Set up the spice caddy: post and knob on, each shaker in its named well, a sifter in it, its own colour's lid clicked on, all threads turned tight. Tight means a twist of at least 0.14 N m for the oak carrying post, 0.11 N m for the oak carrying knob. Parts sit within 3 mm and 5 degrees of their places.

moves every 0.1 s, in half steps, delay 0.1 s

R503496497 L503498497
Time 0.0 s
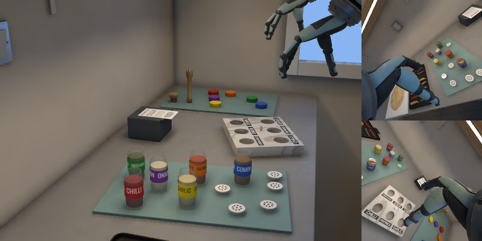C520 R576547556500600500400500501080t513490603i520589604m505590605e658544573 L564548456500600500600500499080t513510603i518411604m503410605e597512381

hold
Ri501500500 L501496498
Rm501500500
Ri502500500m502500500
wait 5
Re488510509
Re476522518
Re468528520
Re468526518
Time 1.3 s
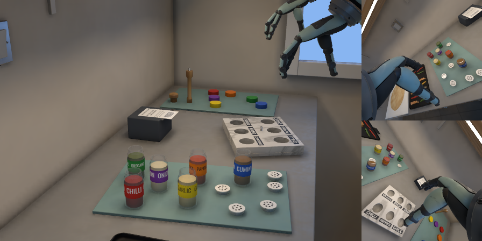C520 R577546556500600500400500501080t513490603i520589604m505590605e656547575 L564548456500600500600500499080t513510603i518411604m503410605e597512381

Re471522516
R501496498e474516511
Re475516508
Re477516508
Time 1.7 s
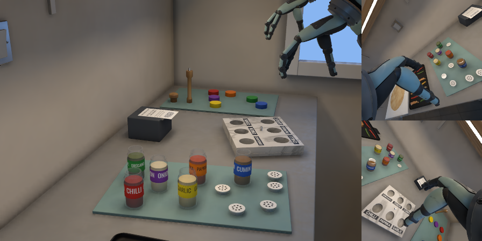C520 R576547556500600500400500501080t513490603i520589604m505590605e650551578 L564549456500600500600500499080t513510603i518411604m503410605e597512381

hold
hold
hold
hold
hold
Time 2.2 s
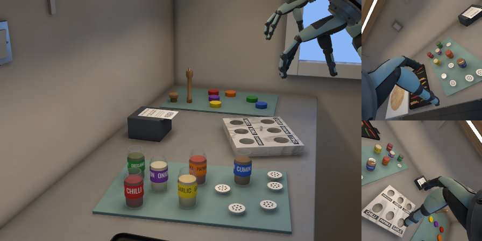C520 R576547556500600500400500501080t513490603i520589604m505590605e647553579 L564548456500600500600500499080t513510603i518411604m503410605e597512381

Li501500500m501500500
Li502500500
Lm502500500
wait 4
R476504496t500502501i500495501m500497500 L483510482t500498501i500505501m500503500
R447510493500498500500t500508501i500489501m500492500 L462522464t500492501i500511501m500508500
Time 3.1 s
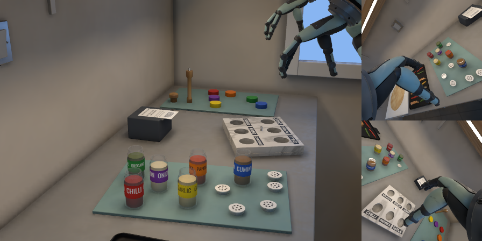C520 R576547556500600500400500501080t513490603i520589604m505590605e647553579 L564548456500600500600500499080t513510603i520411604m505411605e597512381

R419518491500496500500t500512501i500486501m500488500 L439534447t500488501i500514501m500512500
R401524492500494502500t500512501i500488500m500488500 L427542438t500488501m500512500
R396528495502494501500i500489500m500488500 L426544434i500504500m500505500
R399528501502494501500t500506499i500491500m500488500 L426542436500500502500t500494499i500502500m500505500
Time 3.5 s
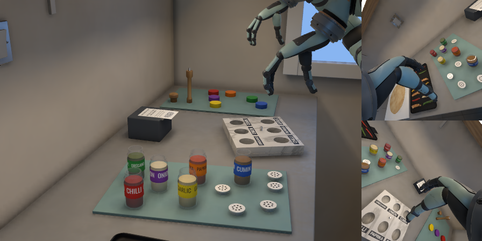C520 R560551555501600499400501498065t513499605i520575606m505579605e637551578 L552556446501600500600499499065t513501605i520424606m505421605e591519372

R403530508500494502500t500503498i500496500m500493500 L428542436t500496500i500506500m500506500
R404532514500494502500t500506499i500496500m500495500e435496486 L428542436t500505499i500501500m500502500
R407536525500494502500t500503500i500497500m500497500 L428544436t500500499m500501500
R417538537501494504500t501521498i499487498m500488497 L428544434t501485499i500506500m500507499
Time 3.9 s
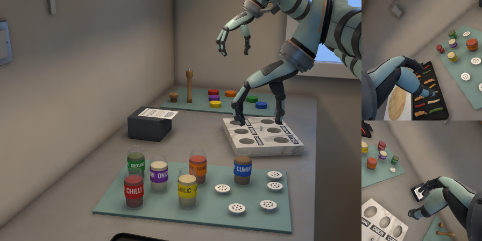C520 R537559556501600500400501493049t513506605i520567606m505568605e622550576 L535566432500600500600500499054t513495606i520429606m505427605e585530362

R441540554501496504500t500503500i500499500m500498500 L429544431t500501500i500499500m500499500
R469536567500496502500t500511499i500496499m500495499 L433546430t500498500i500500499m500501500
R498534581t499495500i501506500m500505501 L435546432t499506499i500496499m500496500
R517534591500498502500 L435546432i500498500m500498500
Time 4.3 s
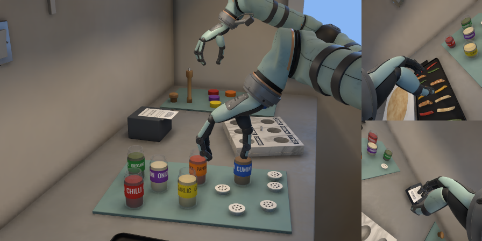C520 R523568568501600499401501489033t513517604i519562605m505562605e614552574 L519577418500600500600500499051t513492605i520429606m505428605e582541354

R523532591i500504501 L435546432
R521528583502498501500 L433546430t500501500
R517520568 L431546431
R513514552 L434546434
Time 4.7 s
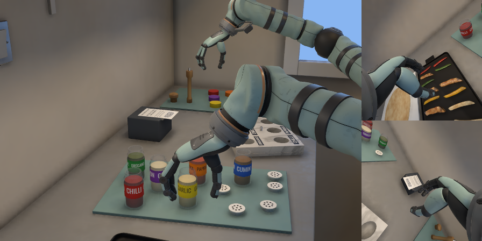C520 R527575587500600500401500487039t512514604i520565605m505566605e617555576 L504587403500600500600500499055t512494604i520427605m505427605e580551349

R514510546 L445536446
R513508544 L462524462
R511504526500502500500 L483510482
R506500507 L499500494
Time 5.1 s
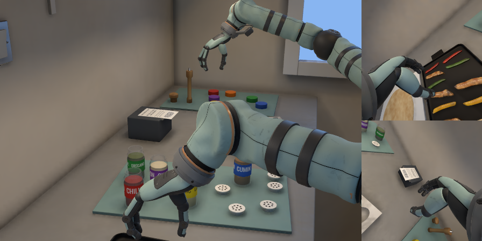C520 R529579599500600500401500487039t512513604i520565606m505566605e616557576 L491596391500600500600500499055t512495604i520427606m505427605e578558350

hold
hold
hold
hold
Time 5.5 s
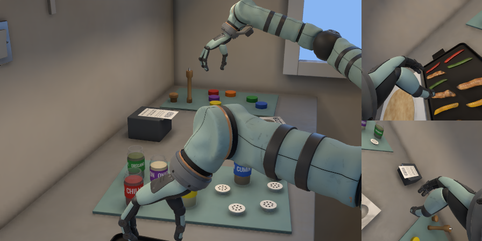C520 R529579600500600500401500488039t512513604i520565606m505566605e616557576 L491597390500600500600500499055t512495604i520427606m505427605e577559350

R503494497 L502496500
R505492495 L504494499
hold
R503494497
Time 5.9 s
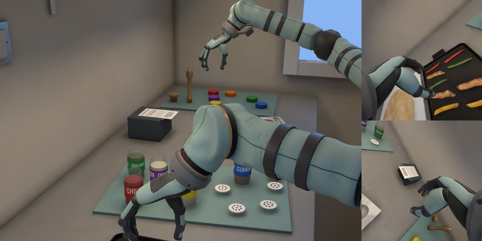C520 R529579600500600500401500488039t512513604i520565606m505566605e616557576 L491596390500600500600500499055t512495604i520427606m505427605e577559350

hold
hold
B499499501
B497494504
B494485508
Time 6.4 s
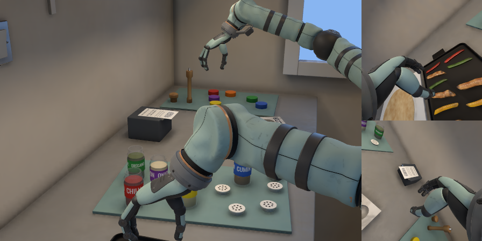C520 R529579600500600500401500487039t512513604i520565606m505566605e616556576 L491597390500600500600500499055t512495604i520427606m505427605e578558350

B490476512
B486468517
B482461521
B480454525
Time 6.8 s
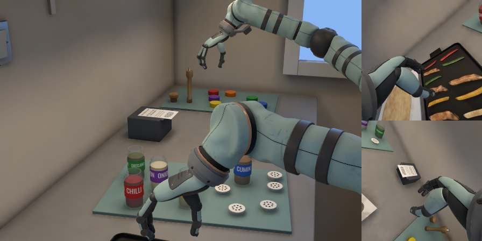C520 R528578605500600500401500483039t512513604i520565606m505566605e616556584 L499597394500600500600500504055t512495604i520427606m505427605e586558356

B478449528
B476444531
B474441532
B474438533
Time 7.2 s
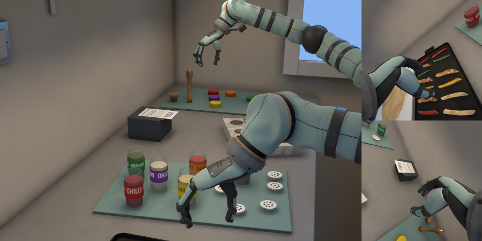C520 R524578615500600500403500475039t512513604i520565606m505566605e614556602 L514597403500600500599500513055t512495604i520427606m505427605e603558372

B474437534
B473437534
B474439533
B475442532
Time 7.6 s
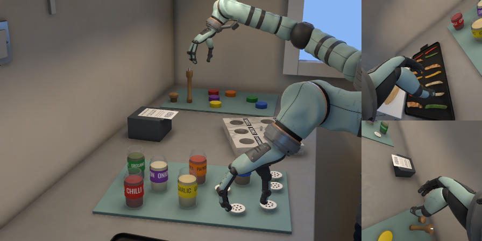C520 R519579629500600500406500465040t512513604i520565606m505566605e609556623 L531596416500600500597500523055t512495604i520427606m505427605e623559394

B477447529
B479452526
L503498495 B482458523
B485465520
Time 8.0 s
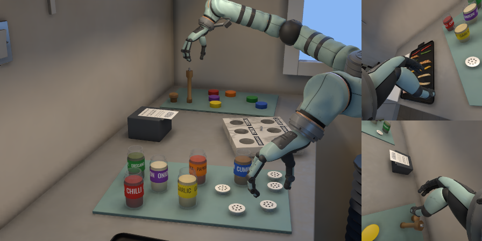C520 R514579638500600500410500457040t512513604i520565606m505566605e604556641 L544596427500600500595500531055t512495604i520427606m505427605e638559414

B488472515
B491480510
B495490506
hold
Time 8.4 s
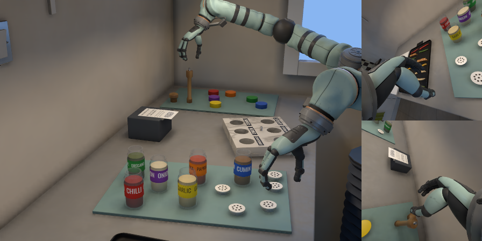C520 R511579643500600500412500453040t512513604i520565606m505566605e600556651 L550596433500600500594500535055t512495604i520427606m505427605e645559425

hold
hold
hold
hold
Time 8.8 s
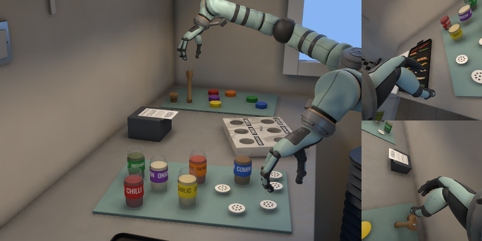C520 R511578641500600500412500453040t512513604i520565606m505566605e600556651 L550597432500600500594500535055t512495604i520427606m505427605e646559426

hold
hold
hold
R497504513
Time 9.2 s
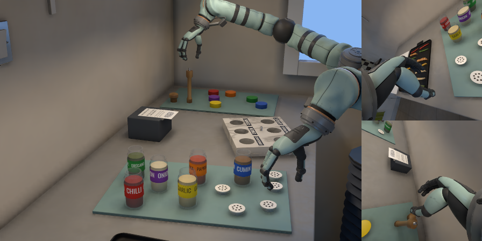C520 R511579642500600500412500453040t512513604i520565606m505566605e600556651 L550596433500600500594500535055t512495604i520427606m505427605e646558426

R492512535
R495516545
R501516547
R505514546
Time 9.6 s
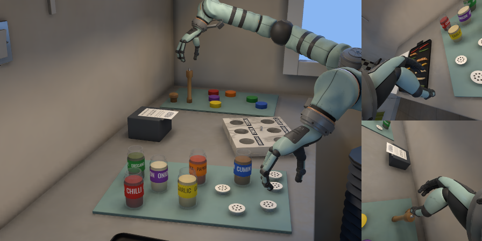C520 R509582650500600499412500453040t512513604i520565606m505566605e598558650 L550596433500600500594500535055t512495604i520427606m505427605e646558426

R506510540
R506506523
hold
hold
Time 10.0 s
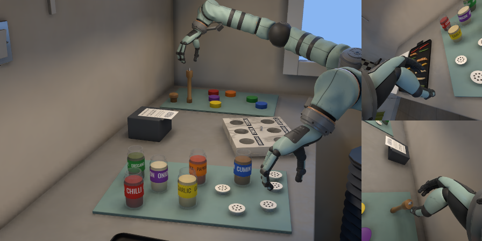C520 R509585657500600500412500453040t512513604i520565606m505566605e596559649 L550596433500600500594500535055t512495604i520427606m505427605e646558426

hold
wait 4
R506510499
R506526499
R504536501
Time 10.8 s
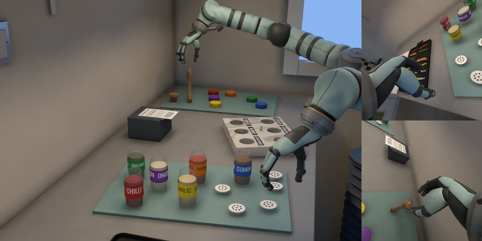C520 R510586657500600500412500453040t512513604i520565606m505566605e597560649 L550596433500600500594500535055t512495604i520427606m505427605e646558426

R504540499
R503536497
R503528497
R504514499
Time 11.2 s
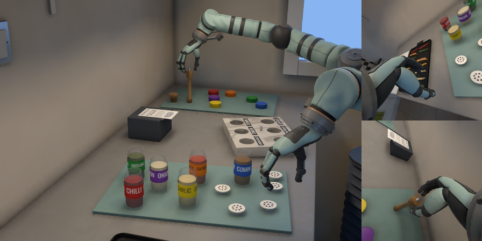C520 R510595657500600500412500453040t512513604i520565606m505566605e599562652 L550596433500600500594500535055t512495604i520427606m505427605e646558426

hold
hold
hold
R503496497t500506500i500494499m500495500
Rt500511500i500488499m500489500
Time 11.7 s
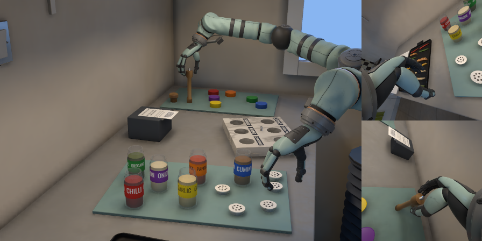C520 R510597657500600500412500453040t512513604i520565606m505566605e599563653 L550596433500600500594500535055t512495604i520427606m505427605e646558426

Rt500512500i500488499m500489500
Rt500503500i500498500m500497500
Rt501505499i500499500m500499499
Rt502513496i499495498m500497498
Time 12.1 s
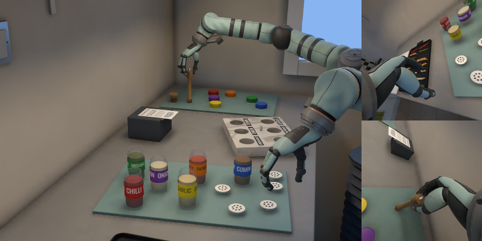C520 R510597657500600500412500453022t512521605i520556605m505557605e599563653 L550596433500600500594500535055t512495604i520427606m505427605e646558426

Rt502519494i499491497m500492497
Rt502517495i499491497
Rt502517495i499489497m500491497
hold
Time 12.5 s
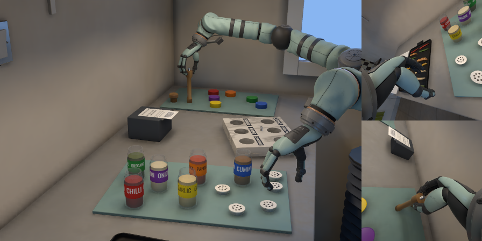C520 R510597657500600500412500453020t513524604i520556605m505557604e599563653 L550596433500600500594500535055t512495604i520427606m505427605e646558426

R504486499
R504470499
R505462486500492500500t501511497i498493499m499495499
R506466467500480500500
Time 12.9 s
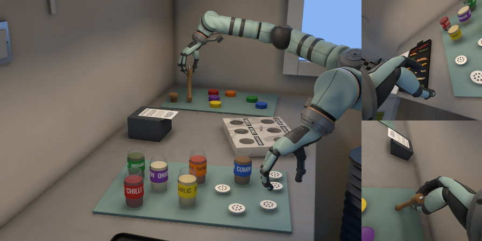C520 R510596657500600500412500453020t513523604i521556605m506556604e599562652 L550596433500600500594500535055t512495604i520427606m505427605e646558426

R506470443500472500500
R507474414500468500500t502514496i499492497m500494497
R511476394500468500500t502516495i499490497m500493497
R512480392500470500500t502518495m500492497e491490488
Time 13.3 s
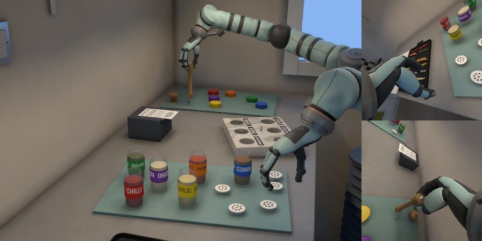C520 R510589648500600500421500439020t512523604i520556606m505556605e597561650 L550596433500600500594500535055t512495604i520427606m505427605e646558426

R514482391498472500500
R515482389498474500500
R520482390498474500500t502517494i498490497
R527482392498474500500
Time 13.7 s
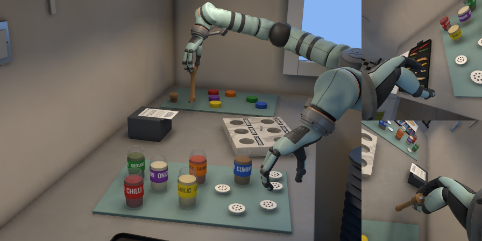C520 R513585622500600500438500422020t513524604i520556605m505556605e596559648 L550596433500600500594500535055t512495604i520427606m505427605e646558426

R538482396500474500500
R547484400500474500500
R557484405498474499500
R567484413498474499500
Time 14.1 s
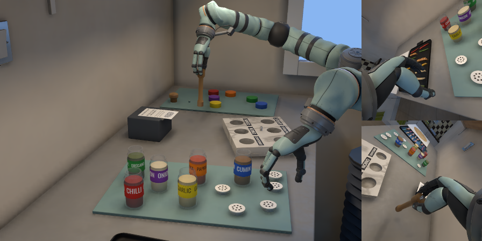C520 R520582599499600501455500411020t513524604i520556605m505556605e594559646 L550596433500600500594500535055t512495604i520427606m505427605e646558426

R577488419498474500500
R582492424498476500500e504490501
R588498431500476498500
R591502436500476498500
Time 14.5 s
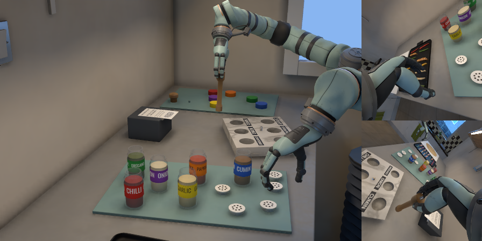C520 R535581580499600500472500404020t513524604i520556605m505556605e595557647 L550596433500600500594500535055t512495604i520427606m505427605e646559426

R592508440500478498500
R594514446498478499500
R583516454498480499500
R566512467500486498500
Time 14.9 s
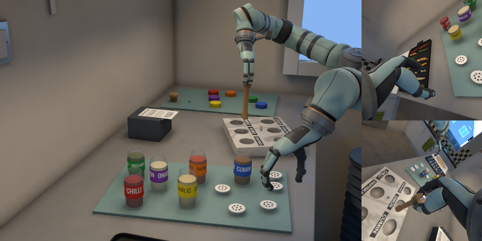C520 R555583567499600500489500401020t513524604i520556605m505556605e597556648 L550596433500600500594500535055t512495604i520427606m505427605e646559426

R543508481500492498500
R519502493
R504498499t500514496m500494498
Rt500511497i499492498m500496499
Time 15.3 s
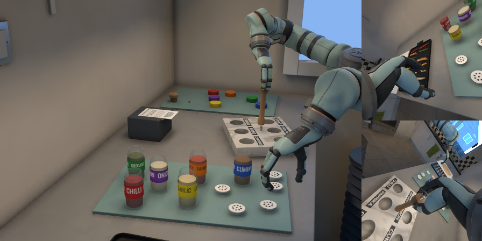C520 R565585562499600500496500400020t513524604i520556605m505556605e597557649 L550596432500600500594500535055t512495604i520427606m505427605e646559426

hold
hold
Rm500495498
R502498501
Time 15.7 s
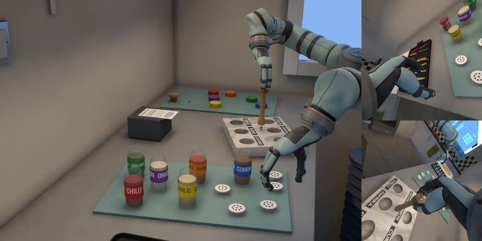C520 R565585562500600500496500400020t512523604i520556605m505556605e597557649 L550596433500600500594500535055t512495604i520427606m505427605e646559426

hold
hold
hold
R502498500
R504500501
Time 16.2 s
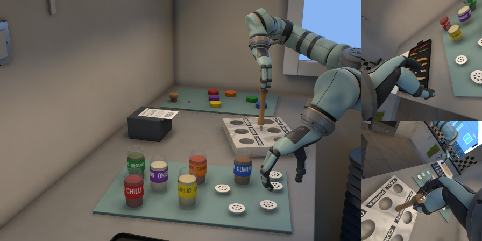C520 R564585563500600500496500400020t512523604i520556605m505556605e597557649 L550596433500600500594500535055t512495604i520427606m505427605e646559426

R507504502
R504504501
R502504500
R502506500
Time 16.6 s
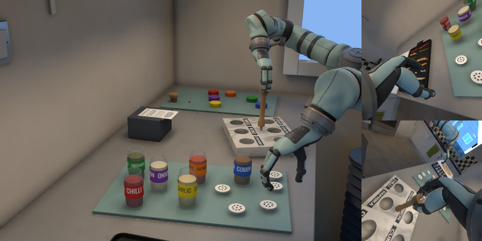C520 R565587563500600500496500400020t512523604i520556605m505556605e598557649 L550596433500600500594500535055t512495604i520427606m505427605e646559426

R502506500
R502506501
R504506501
R504504499
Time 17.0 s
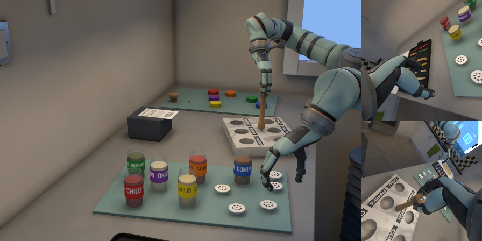C520 R565589563500600500496500400020t512523604i520556605m505556605e598557649 L550596433500600500594500535055t512495604i520427606m505427605e646559426

R502502500
Rt503513497m500496499
Rt503515496m500495499
Rt504517495i499492497
Rt504519494i499491497m500494498
R502498500t504518495
R500498498500502500500t503517495i499492498
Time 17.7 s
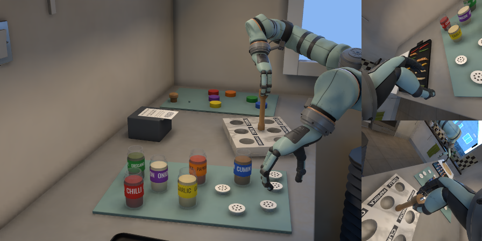C520 R565590563500600500496500400020t511522604i519555605m505556605e598558650 L550596433500600500594500535055t512495604i520427606m505427605e646559426

R500498498500526500500t503516495m500495498
R500498500500568500500i499493498
R502500500500594500500m500496499
R502500500500602500500t502515496
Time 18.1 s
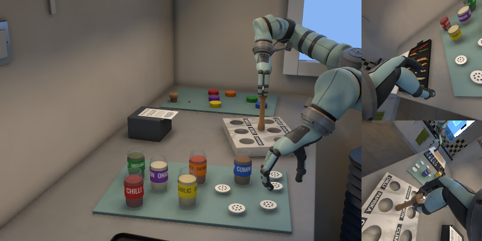C520 R564590563500600500463500407020t512523604i520555605m505556605e600556651 L550596433500600500594500535055t512495604i520427606m505427605e646559426

R502500500500604500500
R501500498500604500500e466480463
R501498498500604500500
R502498500500604502500
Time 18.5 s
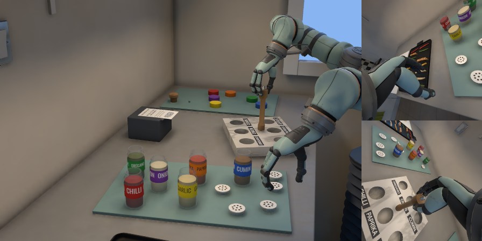C520 R565590563501600500408501460020t511523604i520555605m505556605e598553648 L550596433500600500594500535055t512495604i520427606m505427605e646559426

R502500500500606502500
R501500498502606500500
R502498500502580500500t505515496
R502498501502538501500
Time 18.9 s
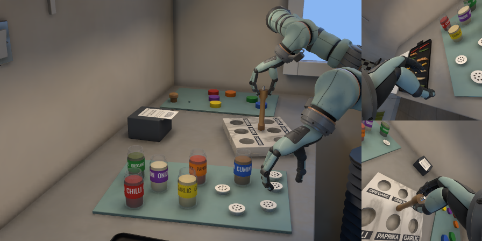C520 R564590563500600499404501528020t510523604i520555605m505556605e589544632 L550596432500600500594500535055t512495604i520427606m505427605e646558426

R502498501
hold
hold
Rt502507498i499496499m500497499
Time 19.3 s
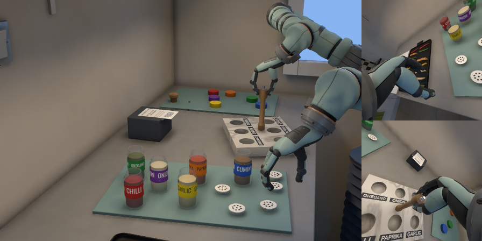C520 R564590563499600500410499543020t511523604i520555605m505556605e588540627 L550596433500600500594500535055t512495604i520427606m505427605e646558426

Rt499500500i500499500m500501500
R502498500500498500500t500499500i500501500
R502498500500490500500t500499500i500502500m500502500
R502500500500454498500t500498500i500502500m500502500
R502500501500416498500i500502500
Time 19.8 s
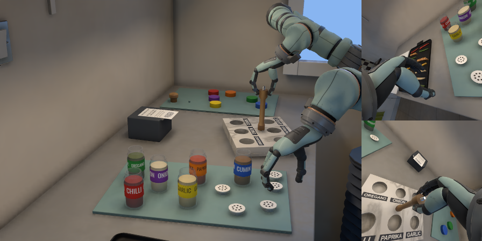C520 R564590563499600500409500542023t511521604i520556605m505557605e588541628 L550596432500600500594500535055t512495604i520427606m505427605e646558426

R503498505500400500500t500499500i500501500m500501500
R503496505500396502500t501499500
R502496501498394500500i500501500
R502496500498394500500
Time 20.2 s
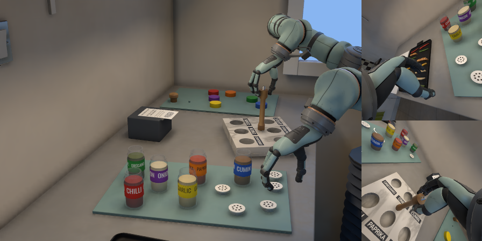C520 R565590563500600501404501472026t511520604i520558605m505559605e594552644 L550596433500600500594500535055t512495604i520427606m505427605e646558426

R500496500498394500500t501500500
R500496500498394500500
R500496500498396500500
R500496498500396500500
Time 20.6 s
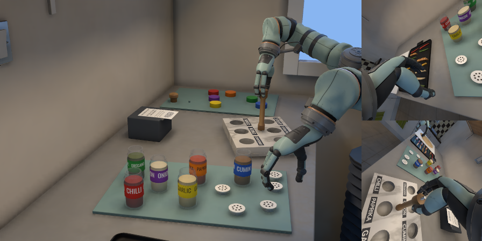C520 R565590563500600501445501416027t512519604i520559605m505559605e601556652 L550596433500600500594500535055t512495604i520427606m505427605e646558426

R500496500500394500500i500501500
R502498500498402499500e447522453
R504498499498438500500
R504496499500478502500
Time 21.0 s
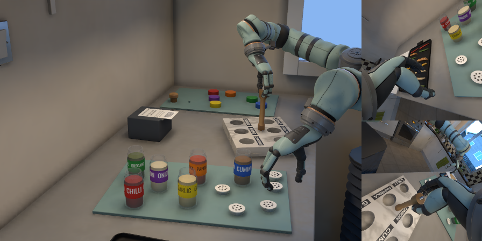C520 R564590563501600499528499404028t512519604i520560605m505559605e592561645 L550596433500600500594500535055t512495604i520427606m505427605e646558426

hold
hold
R502496500500502500500t501502500i500498500m500497500
R500494500500510500500t501504500i500496500m500495500
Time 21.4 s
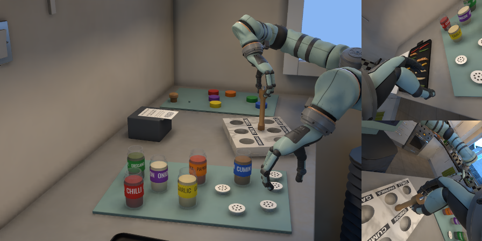C520 R564590563500600500538500407028t512519604i520560605m505559605e591561644 L550596433500600500594500535055t512495604i520427606m505427605e646558426

R500496502502548500500i500496500
R502496501502586500500t500499500i500496500m500495500
R504496501500600500500t500501500i500499500m500499500
R504496501499604502500t501508498i499497499m500497498
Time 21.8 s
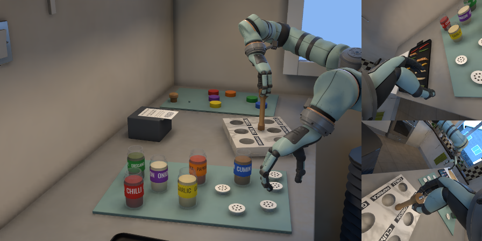C520 R564590563501600501504501400023t513521604i520557605m505555606e596558648 L550596432500600500594500535055t512495604i520427606m505427605e646558426

R504496499499606502500t501515496i499494498m500494497
R502498500498606500500t502516496i499493498m500492497
R502496500500604500500i499493498m500491497
R501496498500604500500
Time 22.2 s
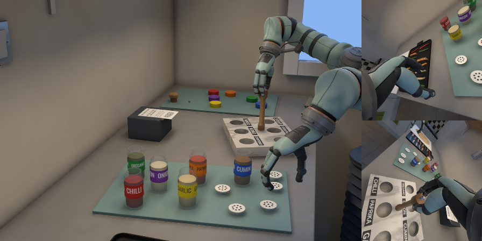C520 R564590563501600500432500427020t512522604i520556605m505555605e601555651 L550596433500600500594500535055t512495604i520427606m505427605e646558426

R501496498500606502500
R501496498500606502500m500492497e449460420
R501496498502606501500
R501496498502598501500
